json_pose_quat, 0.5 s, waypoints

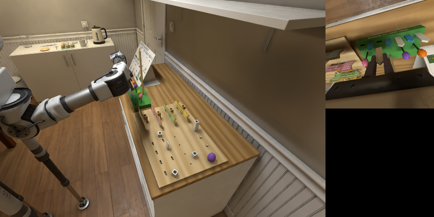R 702 358 947, 27 -4 -96, 0 100 -4, 19. Base. Camera 561 -578 1498, 29 73 -62, 93 -37 1
{"arm": {"position": [0.702, 0.358, 0.947], "rotation": [0.138, -0.003, 0.990, -0.022], "gripper": 0.019}, "base": [0.000, 0.000, 0.000]}

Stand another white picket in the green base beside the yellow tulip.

{"arm": {"position": [0.701, 0.360, 0.914], "rotation": [0.138, -0.004, 0.990, -0.020], "gripper": 0.000}}
